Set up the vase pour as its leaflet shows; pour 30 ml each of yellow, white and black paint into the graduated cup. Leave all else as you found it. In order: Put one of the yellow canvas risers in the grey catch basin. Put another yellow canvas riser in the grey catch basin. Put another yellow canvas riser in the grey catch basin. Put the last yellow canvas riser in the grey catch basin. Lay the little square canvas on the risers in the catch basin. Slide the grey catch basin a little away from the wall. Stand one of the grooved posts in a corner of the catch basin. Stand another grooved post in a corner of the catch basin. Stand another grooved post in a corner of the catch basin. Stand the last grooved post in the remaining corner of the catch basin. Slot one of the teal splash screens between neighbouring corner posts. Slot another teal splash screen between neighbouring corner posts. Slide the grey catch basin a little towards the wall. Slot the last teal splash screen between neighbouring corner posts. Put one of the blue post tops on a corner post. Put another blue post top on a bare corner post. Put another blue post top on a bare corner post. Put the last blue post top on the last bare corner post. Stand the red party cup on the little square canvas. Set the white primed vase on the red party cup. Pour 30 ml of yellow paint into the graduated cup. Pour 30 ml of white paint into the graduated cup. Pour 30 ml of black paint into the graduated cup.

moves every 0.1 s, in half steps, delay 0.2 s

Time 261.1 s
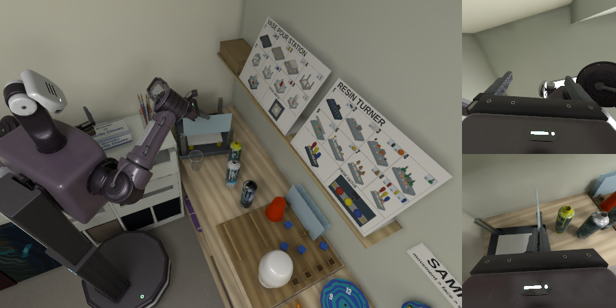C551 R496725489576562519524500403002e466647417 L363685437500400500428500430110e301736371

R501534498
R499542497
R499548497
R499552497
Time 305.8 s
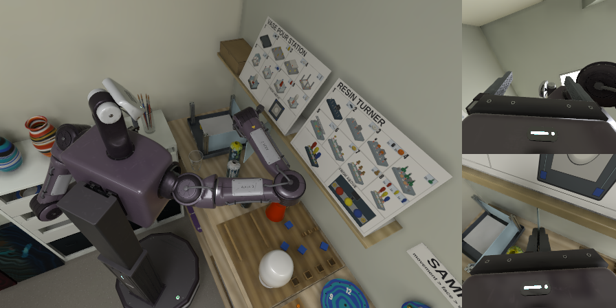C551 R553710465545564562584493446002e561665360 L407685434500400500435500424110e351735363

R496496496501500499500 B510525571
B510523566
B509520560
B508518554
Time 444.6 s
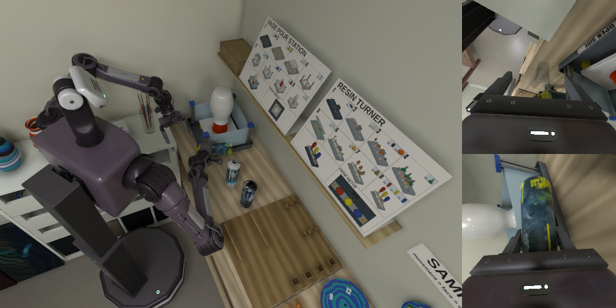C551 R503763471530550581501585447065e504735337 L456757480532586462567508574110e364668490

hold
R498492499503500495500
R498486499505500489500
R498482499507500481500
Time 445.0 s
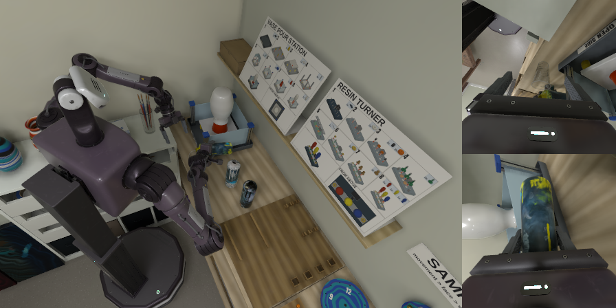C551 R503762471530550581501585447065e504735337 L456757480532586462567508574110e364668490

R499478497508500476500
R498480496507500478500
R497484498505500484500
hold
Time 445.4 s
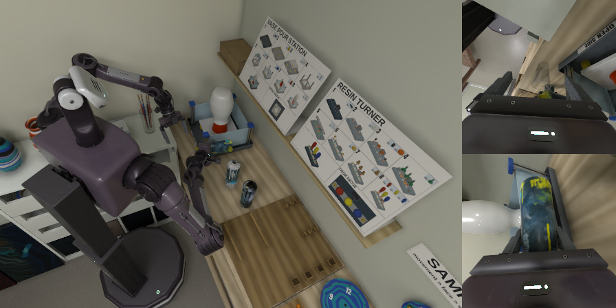C551 R504759471536542583512586451065e505735338 L456757480532586462567508574110e364668490

hold
hold
hold
R498504499499500506500
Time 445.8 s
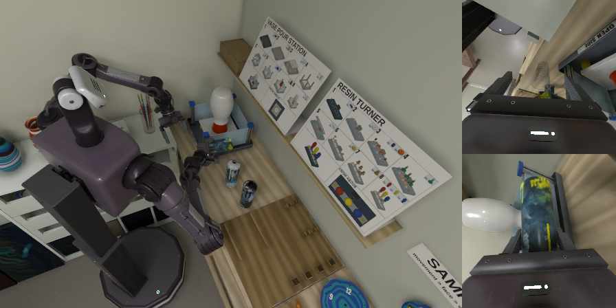C551 R503758471538538584518586453065e504736339 L456757480532586462567508574110e364668490

R498510499496500514500
R499512497495500516500
R498512496495500516500
hold
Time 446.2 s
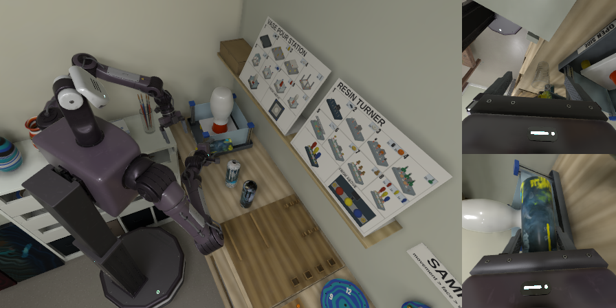C551 R503759471536541584513587452065e505735339 L456757480532586462567508574110e364668490

hold
R498498499500500500500
hold
hold
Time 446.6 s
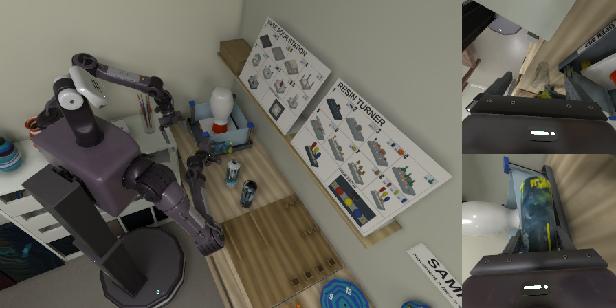C551 R503761471533546583507586450065e505735338 L456757480532586462567508574110e364668490

hold
hold
hold
R497492498501500494500
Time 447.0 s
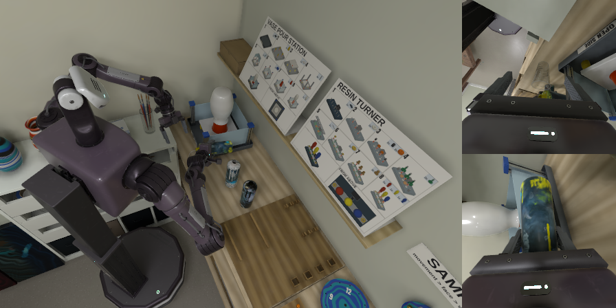C551 R504761471533546582506586449065e505735338 L456757480532586462567508574110e364668490

R497486498506500487500
R497480498507500481500
R498478499508500476500
R497480498507500481500
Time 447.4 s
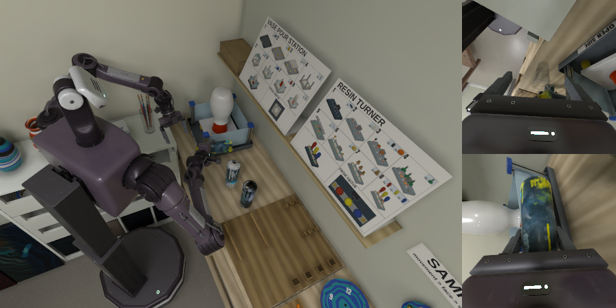C551 R503760471535543583510586451065e505735338 L456757480532586462567508574110e364668490

R497484498505500484500
hold
hold
hold
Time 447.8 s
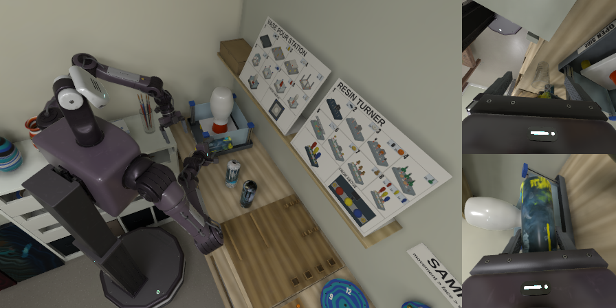C551 R503756471540534585523586455065e504736340 L456757480532586462567508574110e364668490

hold
R499504497499500506500
R499510497496500514500
R498512499494500517500
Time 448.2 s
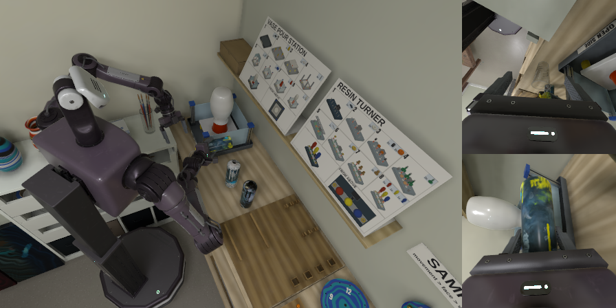C551 R503756471541533585524586455065e504736340 L456757480532586462567508574110e364668490

R498510499495500516500
R499506497496500510500
hold
hold
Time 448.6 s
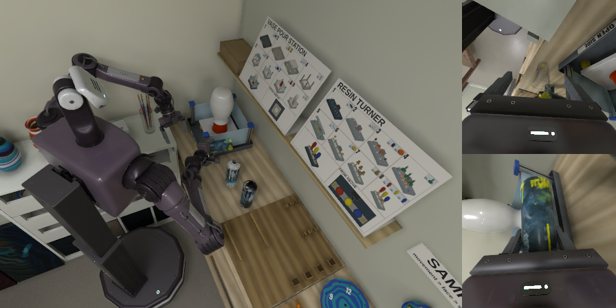C551 R503759471536541584514586452065e505735339 L456757480532586462567508574110e364668490

hold
hold
hold
hold
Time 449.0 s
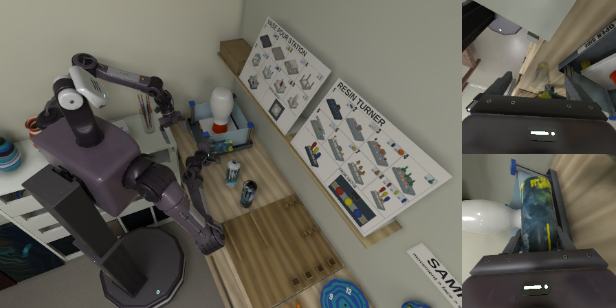C551 R504759471536542583512586451065e505735338 L456757480532586462567508574110e364668490

R498492499503500495500
R497486498506500487500
R497482498507500481500
R494478499508500476500
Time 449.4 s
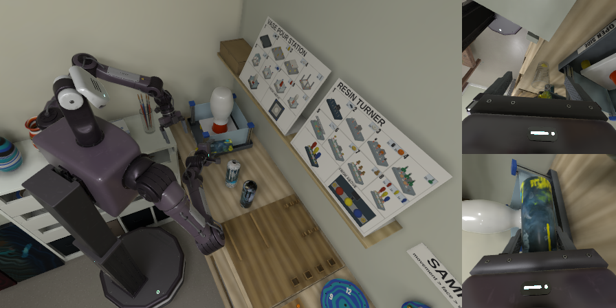C551 R504759471536541584513586452065e505735339 L456757480532586462567508574110e364668490

R494480499507500478500
R495486497505502484500
hold
R498496499501500498500
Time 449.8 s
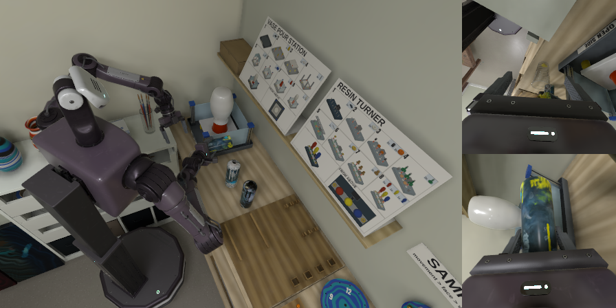C551 R503755471542531585527586456065e504736340 L456757480532586462567508574110e364668490

hold
hold
R499504497497500508500
R501510498496500514500
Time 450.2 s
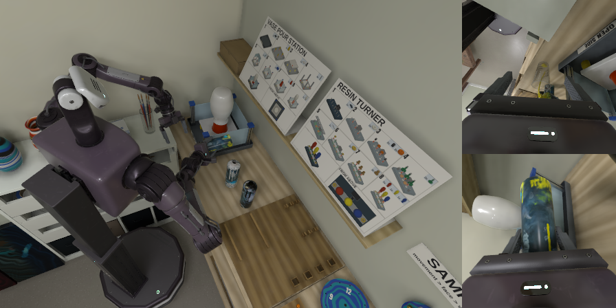C551 R503754471543528586529585457065e503737341 L456757480532586462567508574110e364668490

R500512500497500517500
R498512499495500516500
R499506497496500510500
hold
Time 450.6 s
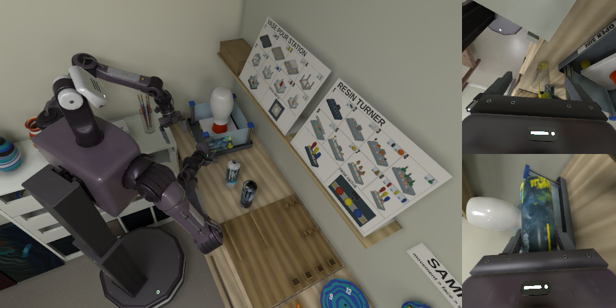C551 R503756471541534585522586455065e504736340 L456757480532586462567508574110e364668490

hold
R497498498
hold
hold
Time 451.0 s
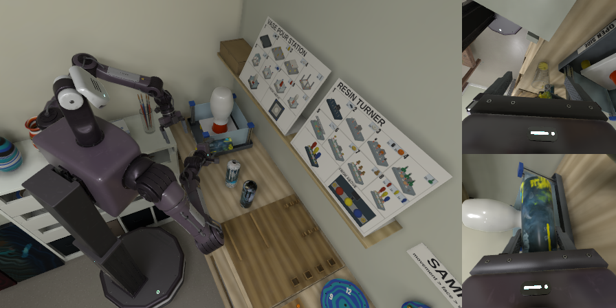C551 R504757471539537584518587453065e505735339 L456757480532586462567508574110e364668490

hold
hold
hold
hold
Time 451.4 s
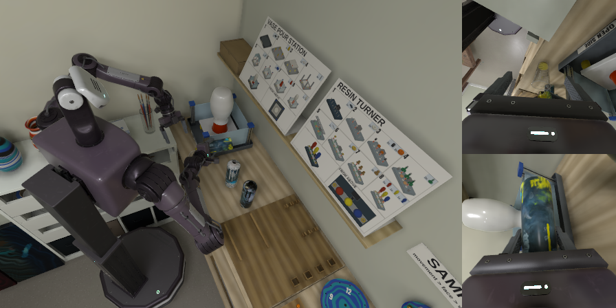C551 R503758471539537584518587453065e505735339 L456757480532586462567508574110e364668490

hold
R497492498501500494500
R497488498504500490500
R497486498505500489500
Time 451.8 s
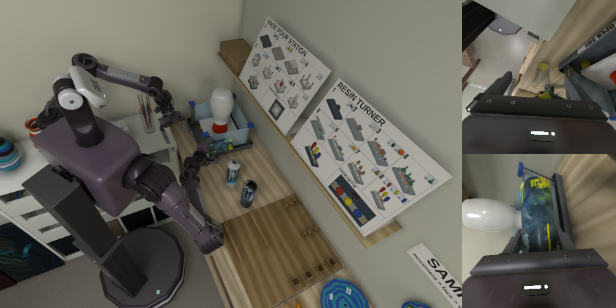C551 R503758471539537584518587453065e505735339 L456757480532586462567508574110e364668490

R497488498505500489500
R498492496503500492500
R499496497
hold
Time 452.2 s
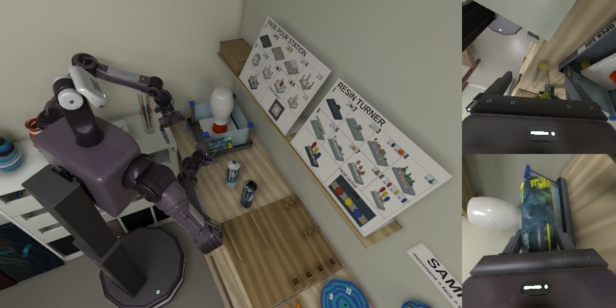C551 R503755471542532585525586456065e504736340 L456757480532586462567508574110e364668490

hold
hold
hold
hold
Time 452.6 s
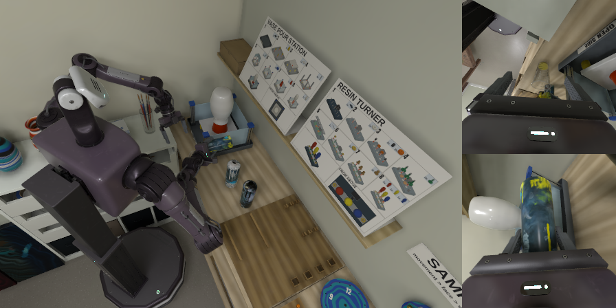C551 R503755471542531585526586456065e504736340 L456757480532586462567508574110e364668490

hold
hold
hold
hold
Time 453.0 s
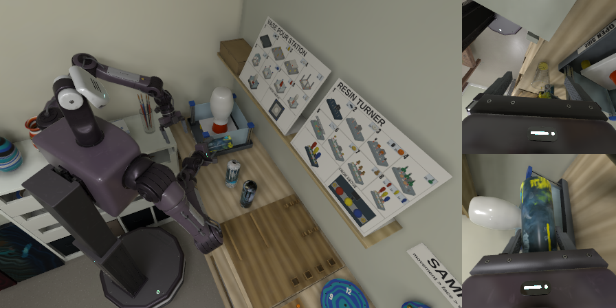C551 R503755471542531585526586456065e504736340 L456757480532586462567508574110e364668490

hold
hold
hold
hold
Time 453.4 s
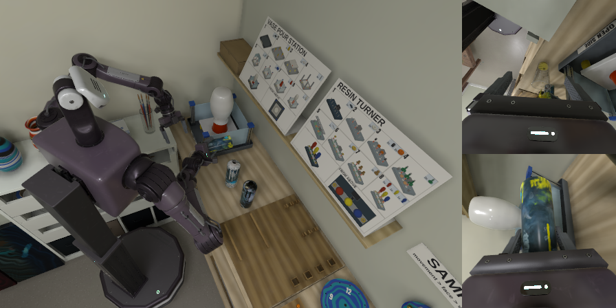C551 R503755471542531585526586456065e504736340 L456757480532586462567508574110e364668490

hold
hold
hold
R497496498501500498500
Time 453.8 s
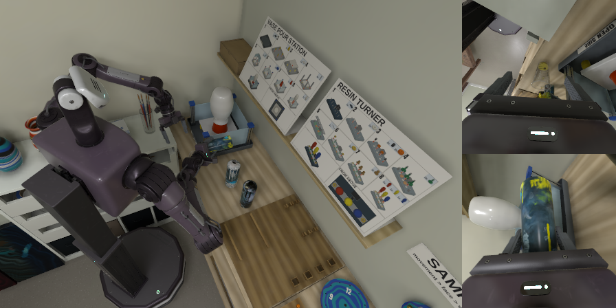C551 R503755471542531585526586456065e504736340 L456757480532586462567508574110e364668490

hold
R496496500501500498500
hold
hold
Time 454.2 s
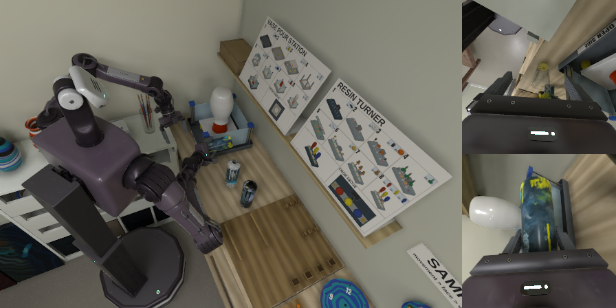C551 R503755471542531585526586456065e504736340 L456757480532586462567508574110e364668490

hold
hold
R499498497
hold
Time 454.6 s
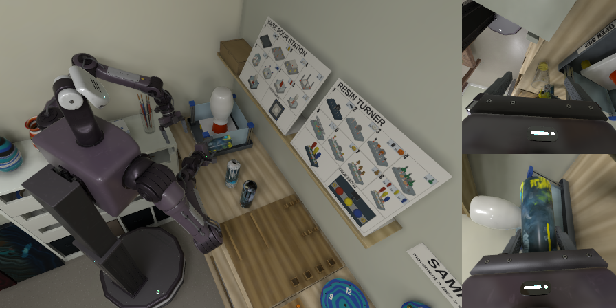C551 R503755471542531585527586456065e503737340 L456757480532586462567508574110e364668490

R499496497
hold
hold
hold
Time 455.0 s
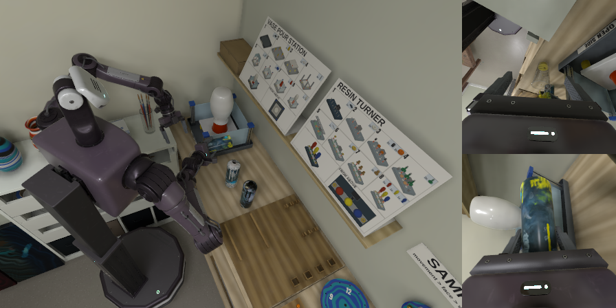C551 R503755471542530585527586456065e504737340 L456757480532586462567508574110e364668490

hold
hold
hold
hold
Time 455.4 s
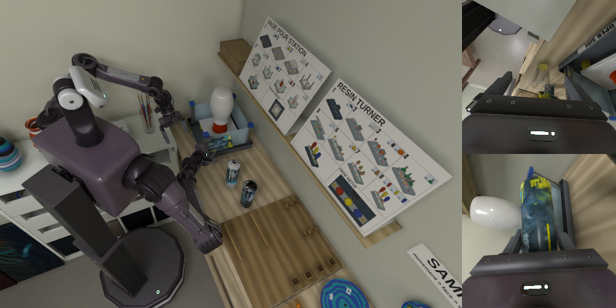C551 R503755471542530585527586456065e504736340 L456757480532586462567508574110e364668490

hold
hold
R498504499497500508500
R500510500496500514500
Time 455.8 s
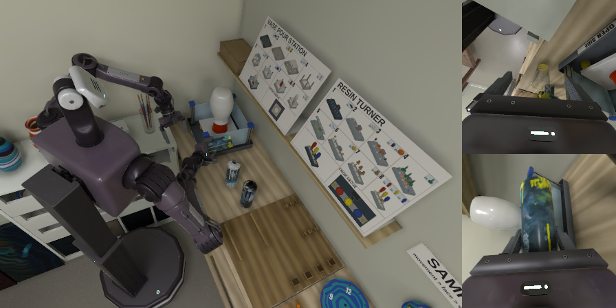C551 R503755471542530585527586456065e504736340 L456757480532586462567508574110e364668490

R501512498495500516500
R501512498495500516500
R498506499496500510500
R498502496
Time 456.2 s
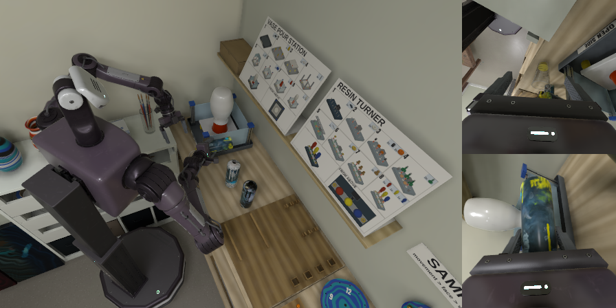C551 R504757471540536584519586454065e505735339 L456757480532586462567508574110e364668490

hold
hold
R498496499
hold
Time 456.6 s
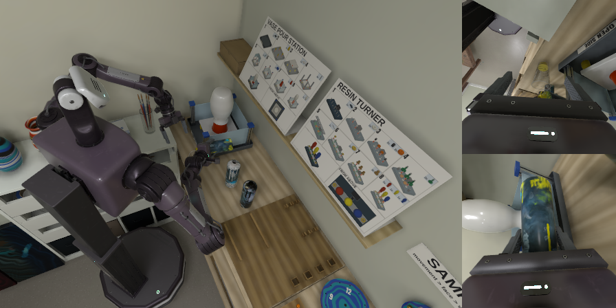C551 R504758471538540584515586452065e505735339 L456757480532586462567508574110e364668490

hold
hold
hold
hold
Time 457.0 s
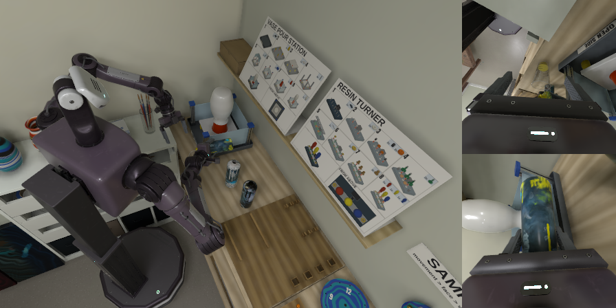C551 R504758471538540584515586452065e505735339 L456757480532586462567508574110e364668490

hold
hold
hold
hold
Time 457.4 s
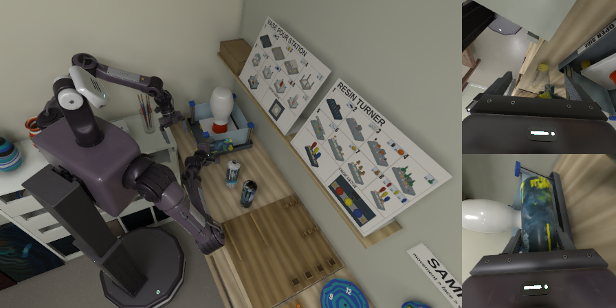C551 R504758471538540584515586452065e505735339 L456757480532586462567508574110e364668490

hold
hold
hold
R497500498499500506500
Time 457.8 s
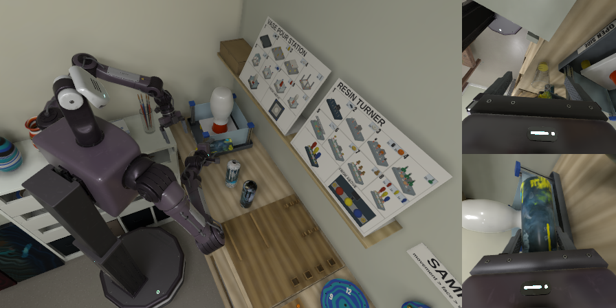C551 R504758471538540584515586452065e505735339 L456757480532586462567508574110e364668490

R497504498496500514500
R498508499492498524500
R497508501491498530500
R497506498489500536500
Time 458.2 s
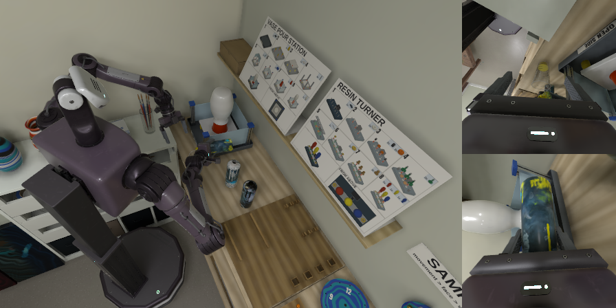C551 R504759471536543583511586451065e506734339 L456757480532586462567508574110e364668490

R495502497487502539500
R499494497488508546500
R505486496488516549500e475534551
R515490495492530542500
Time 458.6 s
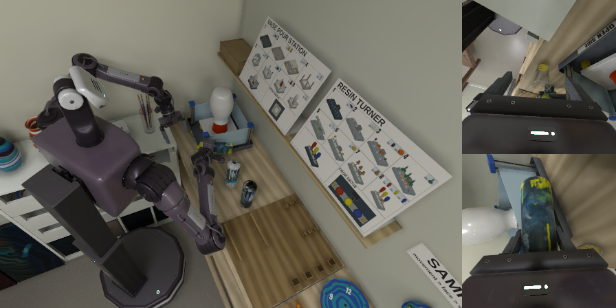C551 R503761471522557579488582444065e505735339 L456757480532586462567508574110e364668490

R524498499495542535500
R526500500500548531500
R528500501505552526500
R529502499509552524500
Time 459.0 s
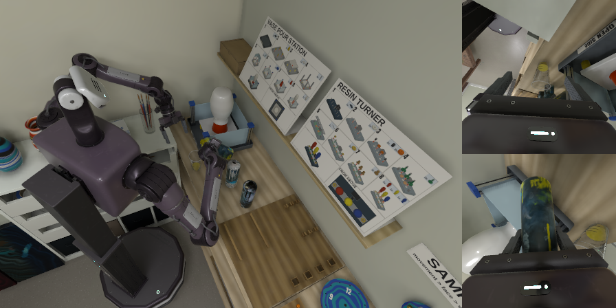C551 R507759471518568571450568447065e499742347 L456757480532586462567508574110e364668490

R529502499511552524500
R531502500513552525500
R531502500516552524500
R529500499517550522500
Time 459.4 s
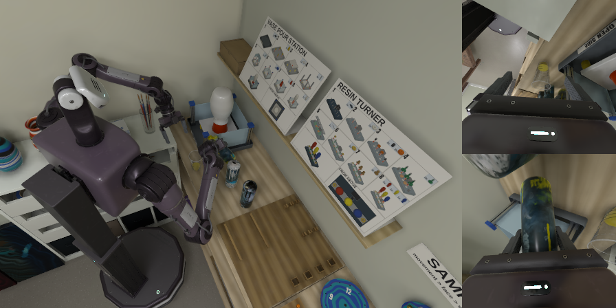C551 R514760471531569565421557476065e493745350 L456757480532586462567508574110e364668490

R530500497516548519500
R529500499519550519500
R529500499519552519500
R530500497522552518500
